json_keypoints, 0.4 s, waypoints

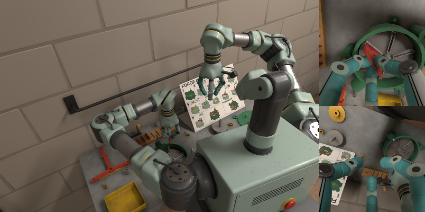R 376 -66 390, 0 0 -100, 0 100 0, 31, tips 0 -24 147, 20 12 147, -20 12 147. L 448 102 148, 3 -2 -100, -61 -79 0, 0, tips 0 10 146, 6 -4 146, -5 -4 146. Base. Camera -255 320 876, 78 -20 -59, -32 -94 -10
{"right": {"points": [376.2, -66.3, 509.7, 375.9, -92.1, 389.7, 375.9, -40.8, 389.7], "thumb": [0.0, -24.1, 146.6], "index": [20.3, 11.7, 146.7], "middle": [-20.3, 11.7, 146.7]}, "left": {"points": [445.2, 104.5, 268.0, 442.2, 93.9, 148.1, 454.6, 110.0, 148.0], "thumb": [0.0, 10.4, 146.4], "index": [6.2, -4.2, 146.2], "middle": [-5.0, -4.2, 146.2]}, "base": [0.0, 0.0, 0.000]}

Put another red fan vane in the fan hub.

{"right": {"points": [376.1, -66.1, 509.8, 375.9, -92.2, 389.8, 375.9, -40.1, 389.8], "thumb": [0.0, -24.0, 146.3], "index": [20.9, 12.0, 146.8], "middle": [-20.9, 12.0, 146.8]}, "left": {"points": [410.2, 94.0, 228.4, 398.1, 84.1, 108.8, 419.7, 93.2, 108.2], "thumb": [0.0, -3.6, 139.0], "index": [-9.2, 5.5, 135.0], "middle": [11.9, 6.9, 134.3]}, "base": [0.0, 0.4, 0.000]}
